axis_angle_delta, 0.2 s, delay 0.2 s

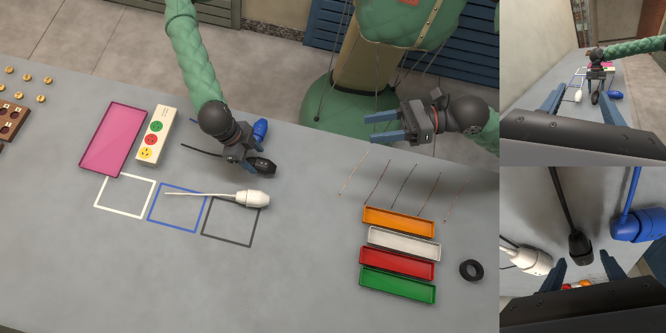R 727 -431 54, 6 56 -83, -99 11 0, 62. L 714 -168 302, 22 -95 -24, -92 -11 -38, 62. Camera 1228 -395 1112, -41 -4 -91, -17 98 3

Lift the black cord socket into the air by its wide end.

right position: 0.2 1.8 -2.9; rotation: -0.22 -0.97 -0.09 0.4
left position: 0.0 0.0 0.0
